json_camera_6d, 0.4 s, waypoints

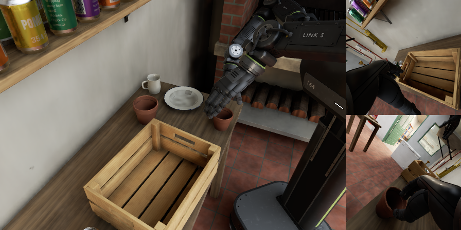R 239 -70 1134, -5 86 50, -27 47 -84, 30, tips 12 18 104, 18 60 105, 3 61 105, -10 61 102, -23 63 92. L 135 -24 693, 0 75 66, 93 -25 28, 81, tips 13 10 103, 18 -89 104, 3 -90 105, -11 -90 102, -24 -88 86. Camera 821, 0 -75 -66
{"right": {"position": [0.239, -0.070, 1.134], "rotation": [0.963, 0.178, -0.204, -0.266, 0.470, -0.842], "gripper": 0.030, "thumb": [0.012, 0.018, 0.104], "index": [0.018, 0.060, 0.105], "middle": [0.003, 0.061, 0.105], "ring": [-0.010, 0.061, 0.102], "little": [-0.023, 0.063, 0.092]}, "left": {"position": [0.135, -0.024, 0.693], "rotation": [-0.373, -0.609, 0.700, 0.928, -0.248, 0.278], "gripper": 0.081, "thumb": [0.013, 0.010, 0.103], "index": [0.018, -0.089, 0.104], "middle": [0.003, -0.090, 0.105], "ring": [-0.011, -0.090, 0.102], "little": [-0.024, -0.088, 0.086]}}

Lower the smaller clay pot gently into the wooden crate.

{"right": {"position": [0.236, -0.014, 1.168], "rotation": [0.963, 0.177, -0.205, -0.265, 0.469, -0.842], "gripper": 0.030, "thumb": [0.012, 0.018, 0.104], "index": [0.018, 0.060, 0.105], "middle": [0.003, 0.061, 0.105], "ring": [-0.010, 0.061, 0.102], "little": [-0.023, 0.063, 0.092]}, "left": {"position": [0.135, -0.024, 0.693], "rotation": [-0.373, -0.609, 0.700, 0.928, -0.249, 0.278], "gripper": 0.081, "thumb": [0.013, 0.010, 0.103], "index": [0.018, -0.089, 0.104], "middle": [0.003, -0.090, 0.105], "ring": [-0.011, -0.090, 0.102], "little": [-0.024, -0.088, 0.086]}}
